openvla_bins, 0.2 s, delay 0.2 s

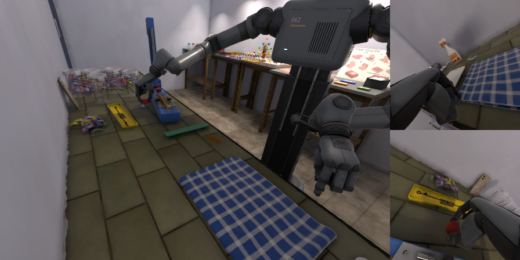R -251 -152 890, -4 87 49, -99 5 -16, 10, tips 14 27 123, 25 64 125, 6 45 63, -14 42 56. L 303 145 423, -14 97 19, 29 -14 95, 0, tips 24 -44 81, 24 -47 124, 6 -44 75, -13 -41 67. Base. Camera 395, 4 -86 -50

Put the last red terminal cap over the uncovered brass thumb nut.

160 125 105 128 128 128 0 128 128 128 128 128 128 128 128 128 128 128 128 128 128 128 128 128 128 0 128 128 128 128 128 128 128 128 128 128 128 128 128 128 128
